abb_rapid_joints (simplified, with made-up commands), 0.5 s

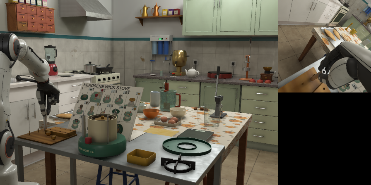R joints -6 15 95 -10 38 -8, 718 87 115, 0 1 -100, 100 8 0, 6, tips 21 52 176, 34 78 178, 9 80 178, -14 57 87, -30 57 78. Torso joints 359. Base. Camera -844 -562 483, 99 8 -15, 8 -100 1
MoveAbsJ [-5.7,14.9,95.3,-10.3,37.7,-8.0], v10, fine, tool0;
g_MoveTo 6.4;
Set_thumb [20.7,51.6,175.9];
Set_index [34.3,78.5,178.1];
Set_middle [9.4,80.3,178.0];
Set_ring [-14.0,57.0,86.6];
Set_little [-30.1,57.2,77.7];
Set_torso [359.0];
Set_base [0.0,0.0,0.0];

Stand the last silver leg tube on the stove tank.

MoveAbsJ [-3.6,8.9,93.5,-13.3,46.8,-9.9], v200, fine, tool0;
g_MoveTo 0.0;
Set_thumb [23.8,64.7,172.0];
Set_index [32.3,71.5,176.1];
Set_middle [9.0,75.0,175.8];
Set_ring [-13.9,58.9,79.8];
Set_little [-30.5,59.1,72.6];
Set_base [0.0,0.1,0.0];
